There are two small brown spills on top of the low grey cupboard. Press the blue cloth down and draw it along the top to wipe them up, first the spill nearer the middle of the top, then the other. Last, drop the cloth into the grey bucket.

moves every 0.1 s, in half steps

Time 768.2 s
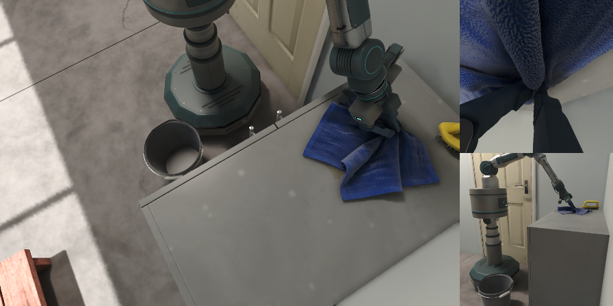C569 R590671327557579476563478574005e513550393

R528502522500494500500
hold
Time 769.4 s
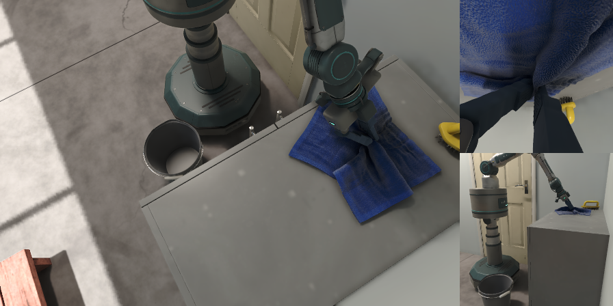C569 R572665320555578470570477567005e505543390

R434410519502510500500
R435406523504510499500
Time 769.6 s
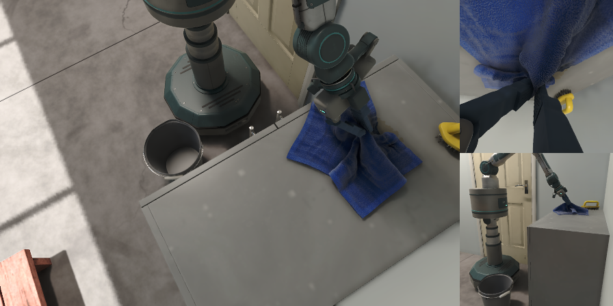C569 R565655322554578469573476564005e501534393

R435406523504510499500
R432408521502510500500
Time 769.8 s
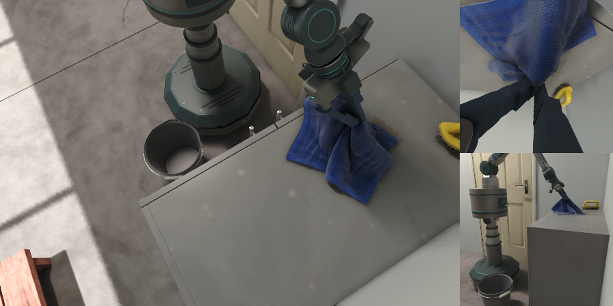C569 R558646324553579468575475562005e495524397

R431408523502508500500
R429410523502508500500
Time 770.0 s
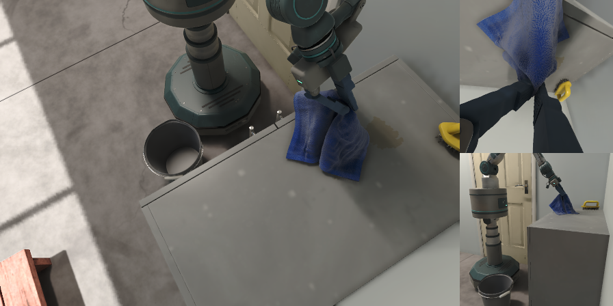C569 R551636326552578466576475559005e490516401

R423416524504510499500
R417424527504510499500
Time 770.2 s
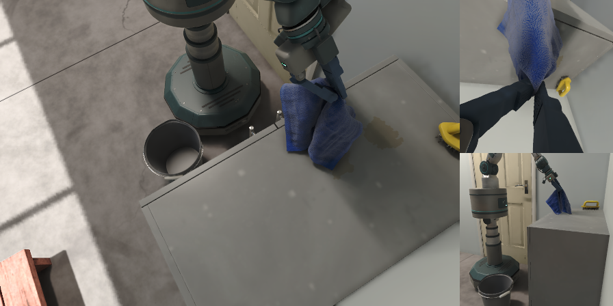C569 R543628328551579465578474556005e484508406

R409434529504510497500
R403444530504512497500
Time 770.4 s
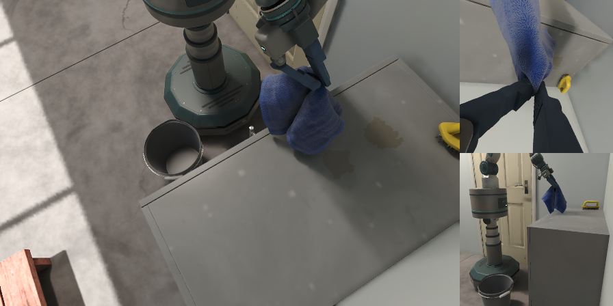C569 R533621331551578464580472553005e478502412

R398458532506520499500
R394468533508526501500
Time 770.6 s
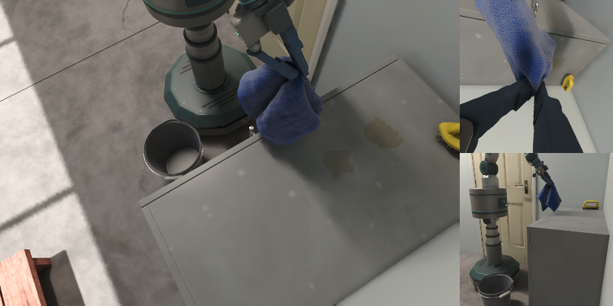C569 R522618334548579462584471546005e472497417

R390480534508530501500
R388490534508530499500
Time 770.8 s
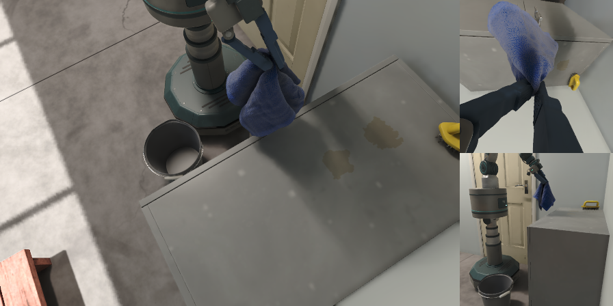C569 R511616338545580460588469536005e467493422

R388498536508528499500
R388504536508526501500
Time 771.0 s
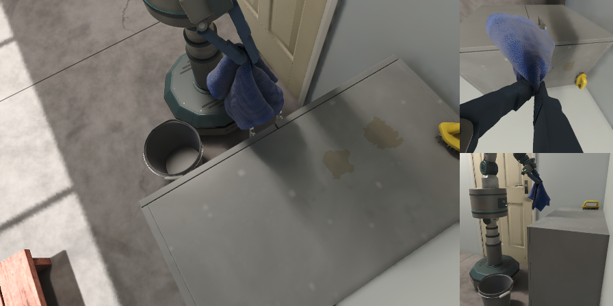C569 R499616341542580458591468527005e463491426

R388506536508524501500
R388506534508524501500
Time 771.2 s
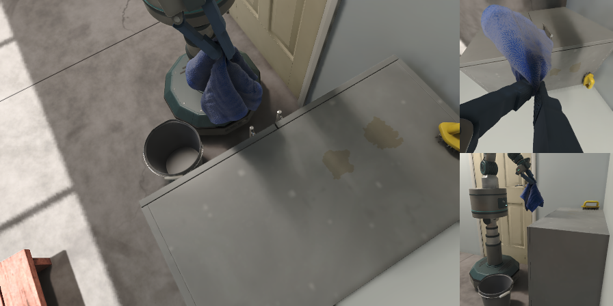C569 R488617344538581456592467519005e458489428

R388506536508524499500
R388506536508526499500
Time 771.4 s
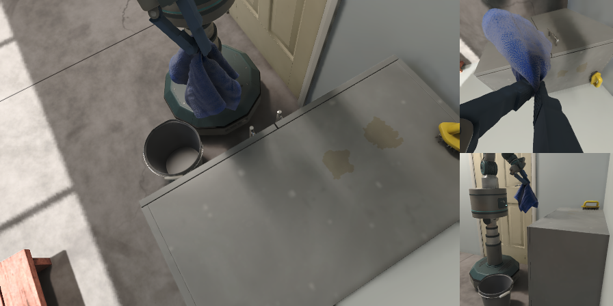C569 R476618348535582456593465510005e454488431

R388506536508526501500
R388508536508526501500
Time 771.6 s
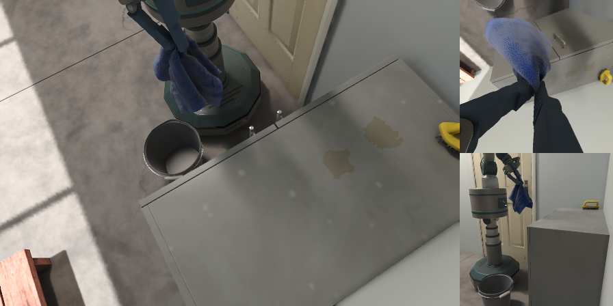C569 R464618351532583455594465501005e451487433

R392508535506524501500
R396508533506524501500
